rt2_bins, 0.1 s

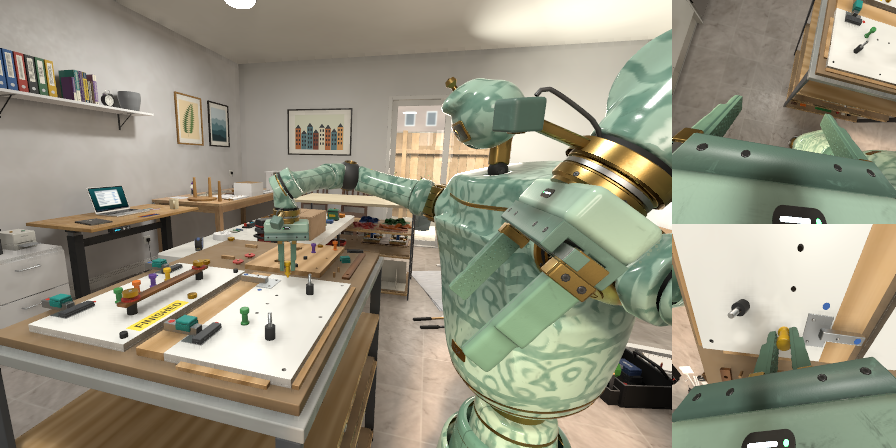R 532 -220 97, -1 -1 -100, 100 -3 -1, 16. L 370 372 253, 54 -22 -81, -38 -92 -1, 110. Base. Camera 520 610 376, -13 -97 -20, -99 13 2

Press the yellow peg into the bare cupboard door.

0 133 137 124 128 128 128 255 128 128 128 128 128 128 0 128 128 128
